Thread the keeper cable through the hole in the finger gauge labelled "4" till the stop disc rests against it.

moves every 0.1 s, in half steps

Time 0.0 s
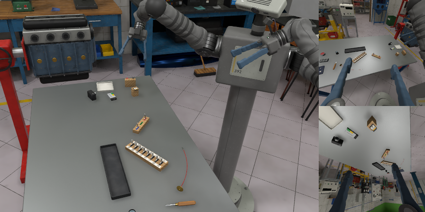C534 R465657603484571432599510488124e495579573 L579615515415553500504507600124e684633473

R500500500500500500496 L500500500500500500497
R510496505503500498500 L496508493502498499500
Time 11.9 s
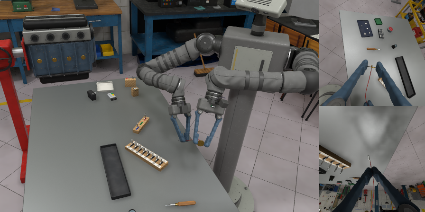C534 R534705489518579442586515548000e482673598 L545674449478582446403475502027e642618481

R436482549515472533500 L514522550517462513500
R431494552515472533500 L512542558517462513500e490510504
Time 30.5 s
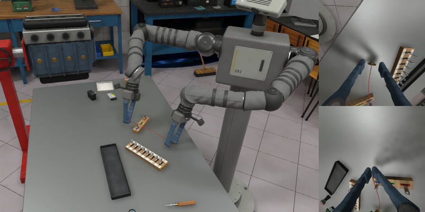C534 R464712527487594469536534587002e476628628 L519717497472594481441467426046e620649496

hold
R497500502 L501498502
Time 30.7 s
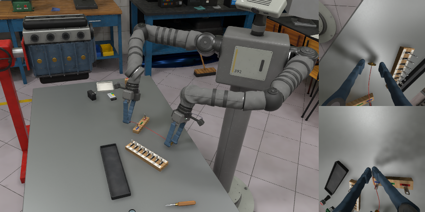C534 R464712527487594469536534587002e476628628 L519717497472594481441467426046e620649496

R485500507 L505486504
R470500512499500498500 L511468507
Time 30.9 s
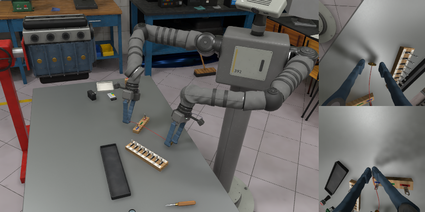C534 R463712528487594469536534587002e476627628 L520717498472594481441467426046e620649496

R450500522498498497500 L524442509
R437502527497498495500 L541424513
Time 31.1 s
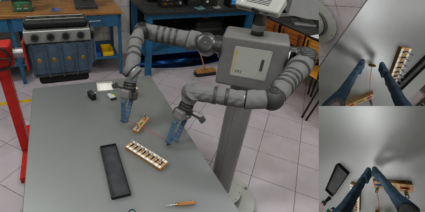C534 R460712529488594468536534587002e476626629 L521713498471594481441467426046e621647494

R426504532 L567420510
R424508533497498495500 L592426504503502501500
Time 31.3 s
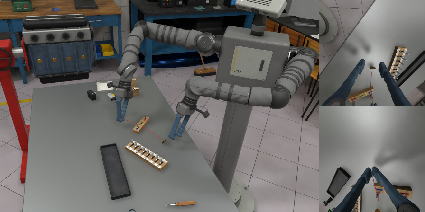C534 R454712532489594467536534587002e477624631 L526706499471594481441467426046e625643490

R425512535 L608434499
R423514536500498496500 L610442496
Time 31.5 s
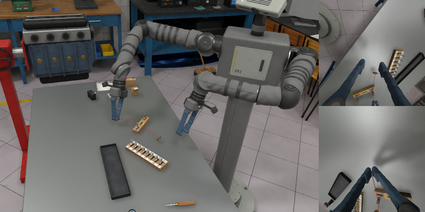C534 R448713534491594467536534587002e477623631 L534700499470594481441467426046e633639485

R424516537500498496500 L592454497
R426520536499498494500 L569466497503500498500
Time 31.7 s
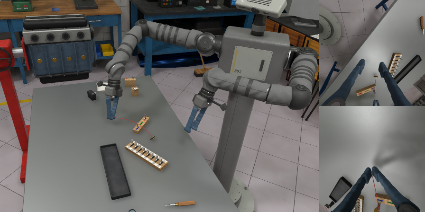C534 R441714538493594466536534587002e477623631 L543695499470593482441466427046e640637481

R428518535497498495500 L539482499
R431518533 L519492500
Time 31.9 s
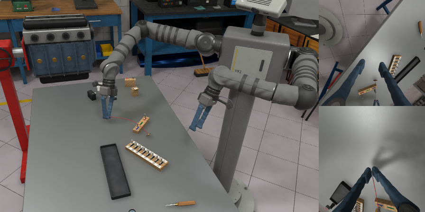C534 R435716541495594466536534587002e477624631 L547693499470594483441467426046e644636479

R436514530499500498500
R445512525499500498500
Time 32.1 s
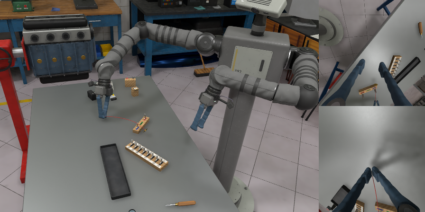C534 R430717543496594465536534587002e477626630 L548693499470594483441468426046e645635479

R454508521
R463506516
